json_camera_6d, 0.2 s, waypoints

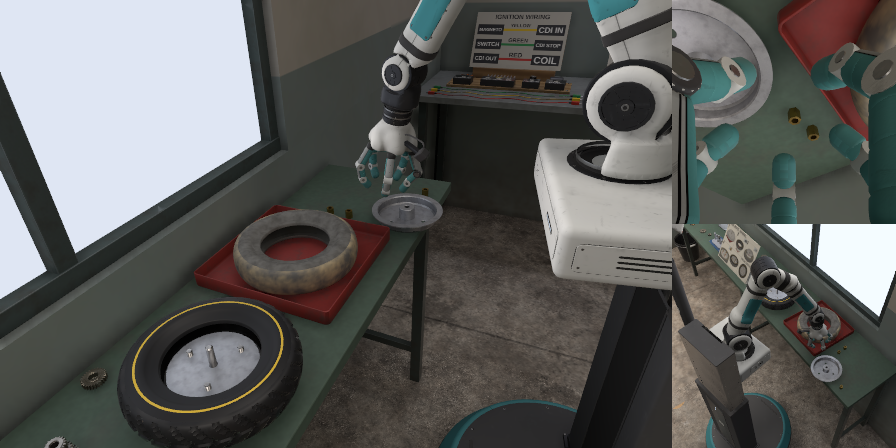R 113 -97 1055, -8 79 60, -91 -31 29, 66, tips 0 -41 147, 38 -13 147, 24 33 147, -24 33 147, -39 -13 146. Base. Camera 611, -6 -86 -51
{"arm": {"position": [0.113, -0.097, 1.055], "rotation": [-0.415, 0.523, -0.745, -0.906, -0.308, 0.289], "gripper": 0.066, "thumb": [0.000, -0.041, 0.147], "index": [0.038, -0.013, 0.147], "middle": [0.024, 0.033, 0.147], "ring": [-0.024, 0.033, 0.147], "little": [-0.039, -0.013, 0.146]}, "base": [0.000, 0.000, 0.000]}

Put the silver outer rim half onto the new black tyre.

{"arm": {"position": [0.143, -0.120, 1.095], "rotation": [-0.476, 0.494, -0.728, -0.879, -0.259, 0.399], "gripper": 0.066, "thumb": [0.000, -0.041, 0.147], "index": [0.039, -0.013, 0.146], "middle": [0.024, 0.034, 0.146], "ring": [-0.024, 0.033, 0.147], "little": [-0.039, -0.013, 0.147]}, "base": [0.000, 0.000, 0.000]}
